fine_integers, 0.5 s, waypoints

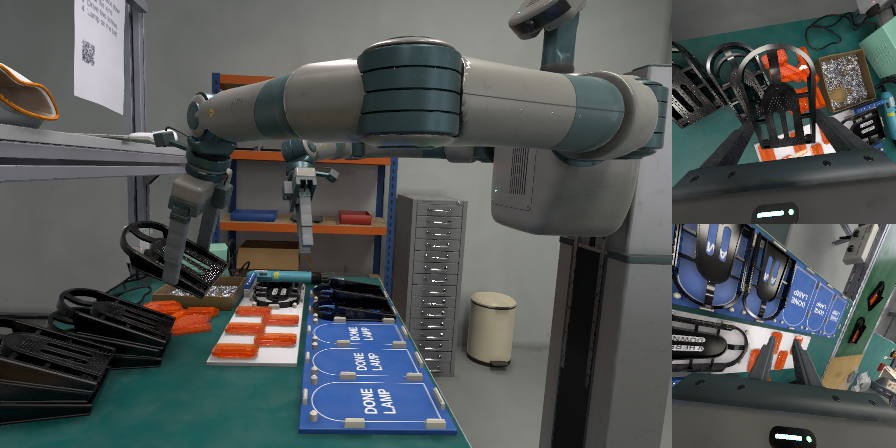R 562 -32 156, -11 56 -82, -17 81 57, 31. L 763 150 158, 26 -28 -92, -16 -96 24, 111. Base. Camera 531 885 328, -4 -99 -13, -100 3 4
56220,-3160,15649,2995,-29291,-9131,3077,76335,14969,15798,28411,-1857,4133,11117,0,0,0

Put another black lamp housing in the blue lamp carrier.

60319,-4320,20831,6911,-27605,-17173,3077,68390,9276,17366,23135,-6281,3501,10000,39,-11,-6
